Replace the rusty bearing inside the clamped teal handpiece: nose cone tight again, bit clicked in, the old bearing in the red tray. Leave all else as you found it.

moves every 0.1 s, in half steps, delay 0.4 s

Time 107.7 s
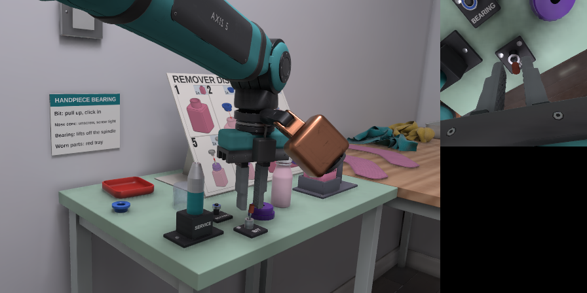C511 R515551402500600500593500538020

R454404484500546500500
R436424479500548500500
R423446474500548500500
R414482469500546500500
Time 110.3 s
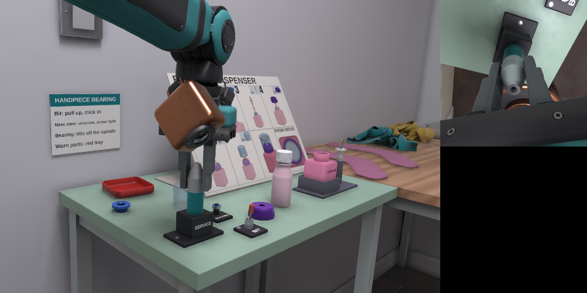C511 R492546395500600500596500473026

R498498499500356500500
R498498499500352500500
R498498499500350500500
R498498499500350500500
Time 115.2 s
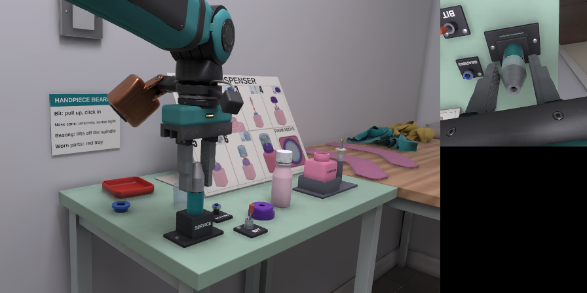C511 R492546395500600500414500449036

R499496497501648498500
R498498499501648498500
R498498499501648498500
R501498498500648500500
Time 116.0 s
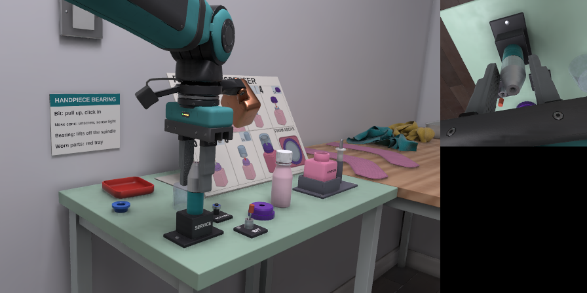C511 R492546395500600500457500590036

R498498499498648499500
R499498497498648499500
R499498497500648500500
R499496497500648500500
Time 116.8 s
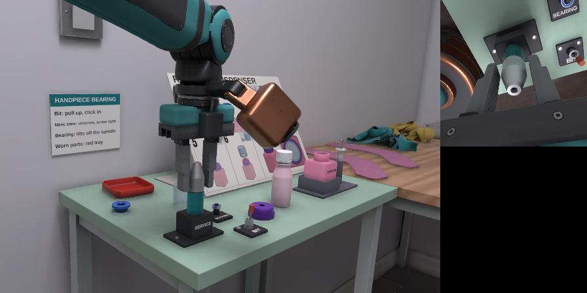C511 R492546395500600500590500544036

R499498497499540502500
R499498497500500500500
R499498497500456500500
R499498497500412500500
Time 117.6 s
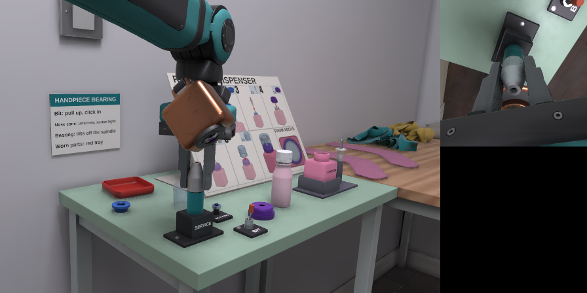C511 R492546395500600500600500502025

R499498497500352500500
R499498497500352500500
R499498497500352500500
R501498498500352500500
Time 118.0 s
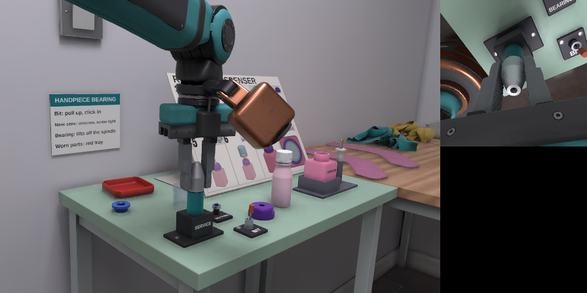C511 R492546395500600500575500567025

R501498498500352500500
R501498498500352500500
R500498500500352500500
R500498500500352500500
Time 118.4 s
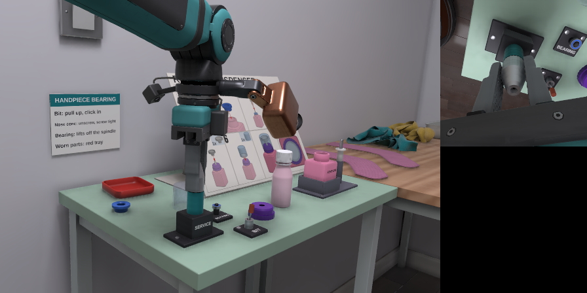C511 R492546395500600500501500600025

R500498500500352500500
R500498500500352500500
R500498500500352500500
R500498500500350500500
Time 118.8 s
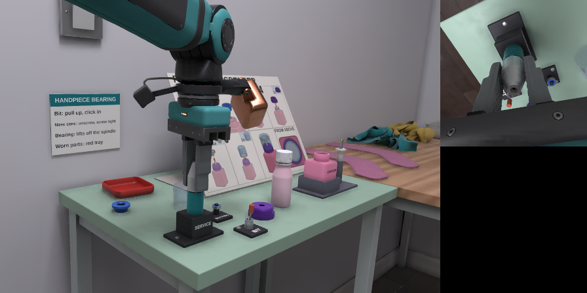C511 R492546395500600500427500568025

R500498500500350500500
R498498499500350500500
R498498499500352500500
R498498499500352500500
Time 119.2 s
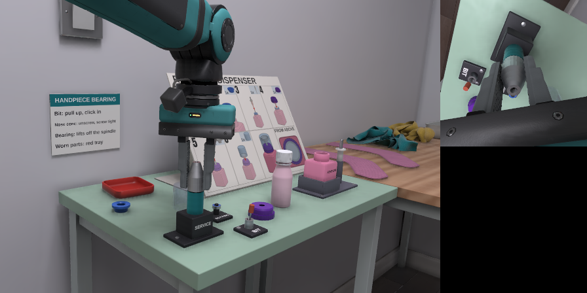C511 R492546395500600500402500482025

R498498499500352500500
R498498499500352500500
R498498499500352500500
R498498499500352500500
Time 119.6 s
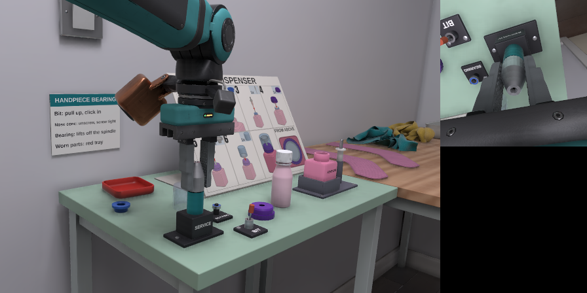C511 R492546395500600500447500415025

R498498499500352500500
R496498498500358500500
R496498498500370500500
R496498498500400500500
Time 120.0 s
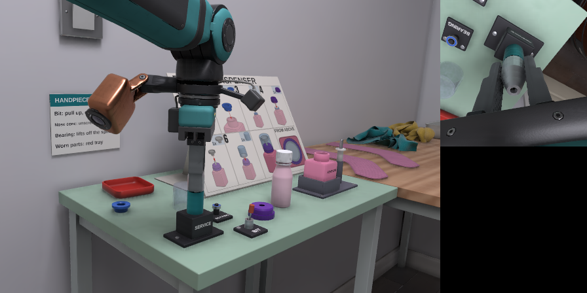C511 R492546395500600500517500401025

R496498498498438499500
hold
hold
hold
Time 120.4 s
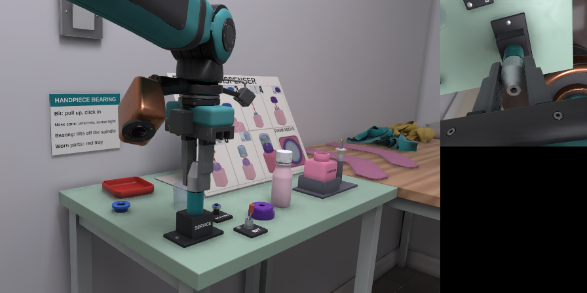C511 R492545395500600500582500443025

hold
R497498496500504500510
R497498496500516500500
R499498497500554500500
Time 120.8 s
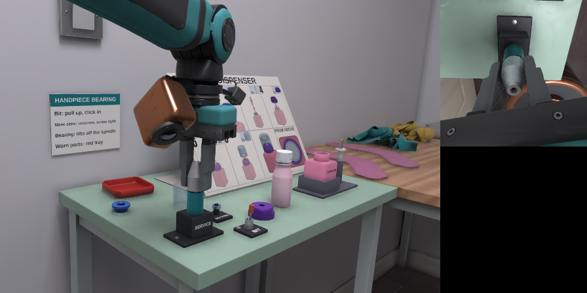C511 R492545395500600500586500449025

R501498498500596500500
R500498500500630500500
R498496499500644500500
R498496499500648500500
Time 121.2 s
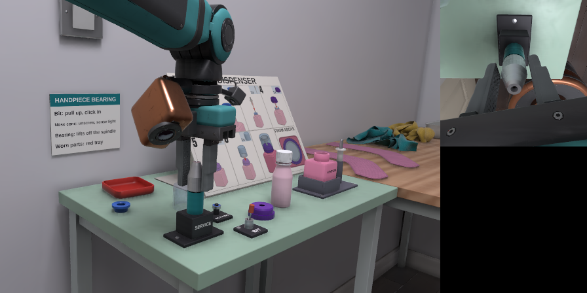C511 R492546395500600500578500437035

R499498497500648500500
R501498498500648500500
R501498498502648501500
R501498498502648501500
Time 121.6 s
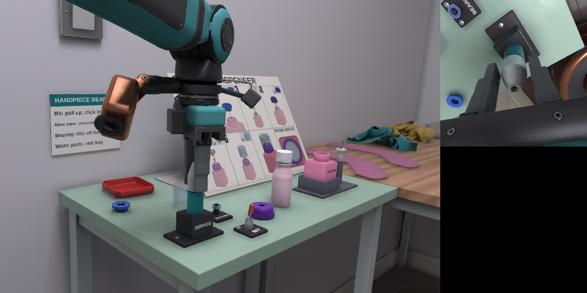C511 R492545395500600500510500401035

R499498497503648499500
R499498497501648498500
R499496497501648498500
R498496499500648500500
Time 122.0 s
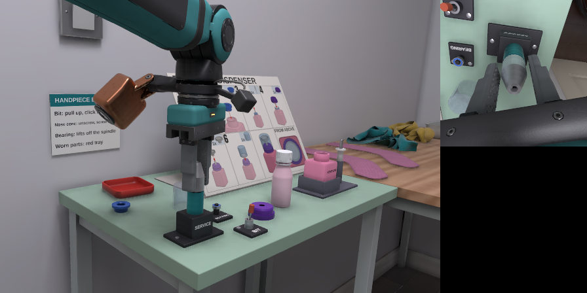C511 R492546395500600500433500425035

R498498499500648500500
R498498499500648500500
R499498497501648498500
R499496497501648498500
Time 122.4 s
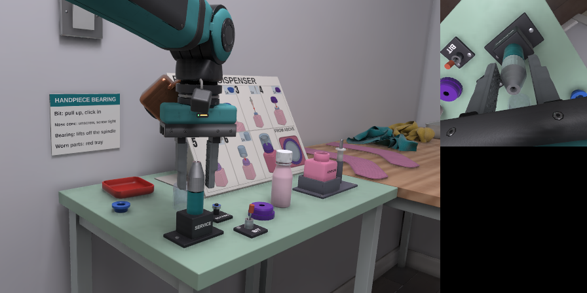C511 R492545395500600499400500499035

R499496497501648498500
R498498499501648498500
R498498499500646500500
R499498497500646500500
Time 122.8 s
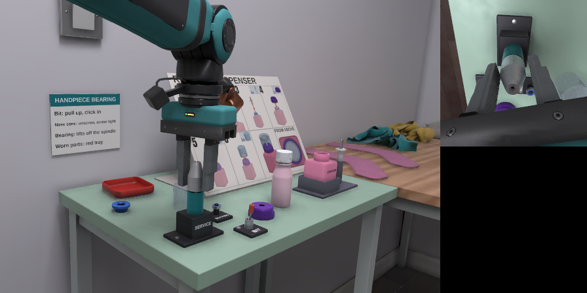C511 R492545395500600500432500573035

R501498498500646500500
R501498498498648499500
R500498500498648499500
R498498499500648500500
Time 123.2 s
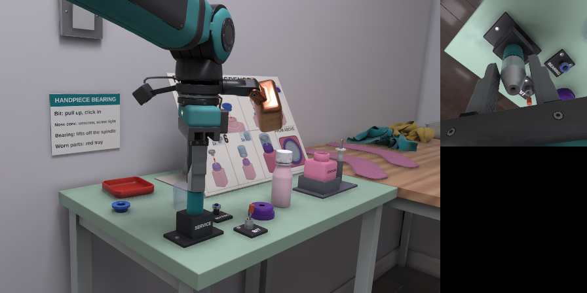C511 R492545395500600500507500600035

R498498499500648500500
R499498497500648500500
R499498497499644502500
R499498497499620502500
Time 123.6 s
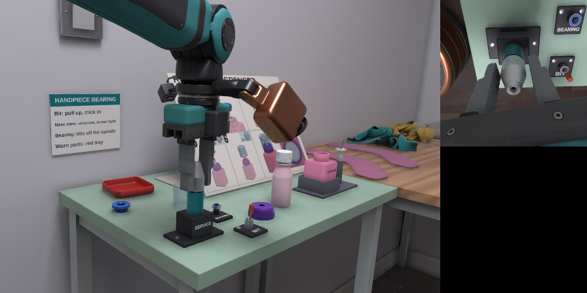C511 R492546395500600500578500562035

R499498497499590502465
R501496498500554500500
R498498499500522500500
R498498499500476500500
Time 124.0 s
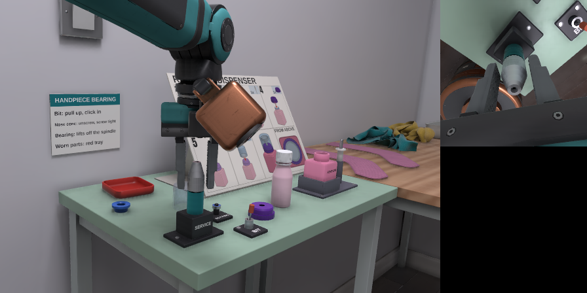C511 R492546395500600500600500491033

R498498499500434500500
R498498499500394500500
R498498499500370500500
R498498499500358500500
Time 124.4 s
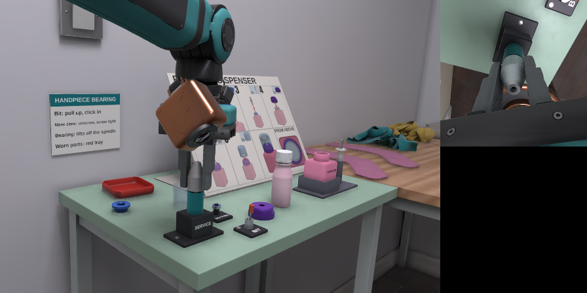C511 R492546395500600500597500477025

R498498499500352500500
R498498499500350500500
R498498499500350500500
R498498499500350500500
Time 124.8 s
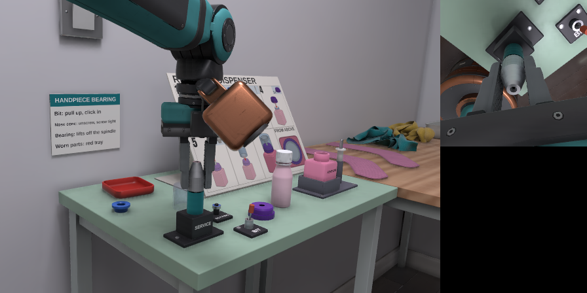C511 R492545395500600500587500549025

R498498499500350500500
R498498499502350501500
R498498499502350501500
R498498499502350501500
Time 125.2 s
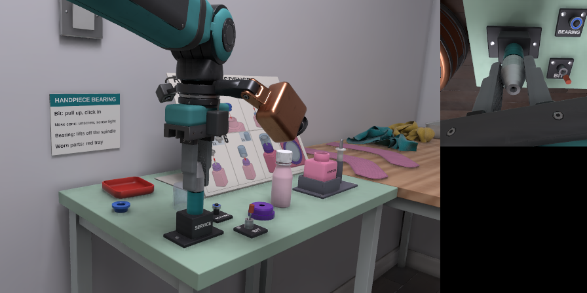C511 R492545395500600499533501594025

R498498499502352501500
R498498499502352501500
R498498499502352501500
R498498499500352500500
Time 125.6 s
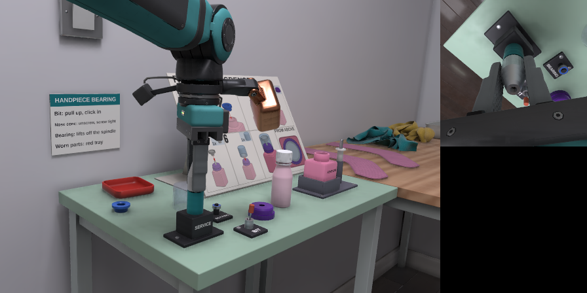C511 R492545395500600499451501587025

R498498499499352502500
R498498499499352502500
R498496499499352502500
R498496499499352502500
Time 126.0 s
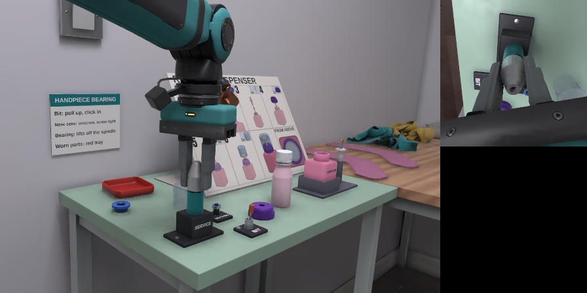C511 R492545395501600500403501523025

R499496497499352502500
R499494497500352500500
R499494497500352500500
R498494499500352500500
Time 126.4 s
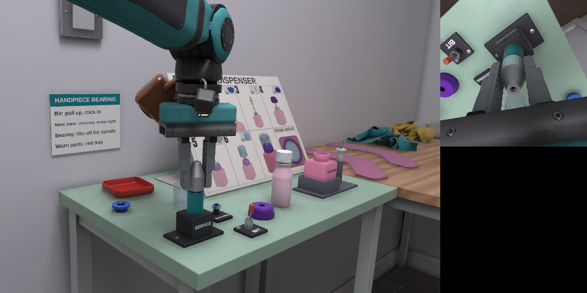C511 R492545395500600500424500435025

R498492499498350499500
R498492499498350499500
R498492499498354499500
R498492499498364499500
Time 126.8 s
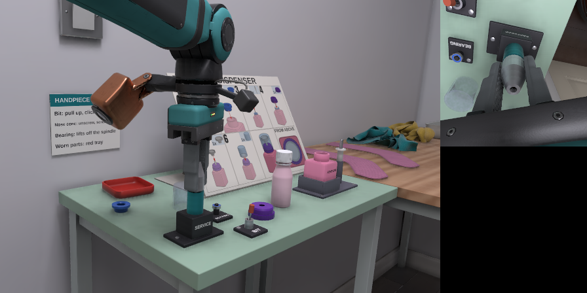C511 R492545395500600501486501401025

R498492499500382500500
R498492499500418500500
hold
hold
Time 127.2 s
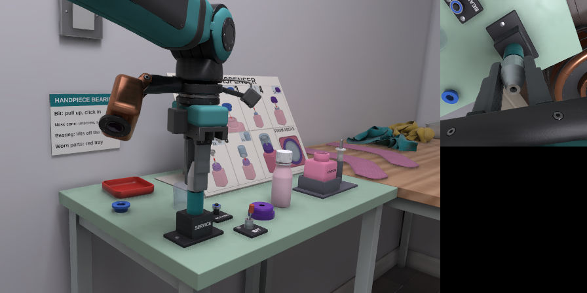C511 R492545395500600500563500422025

hold
hold
hold
R498492499501504498510
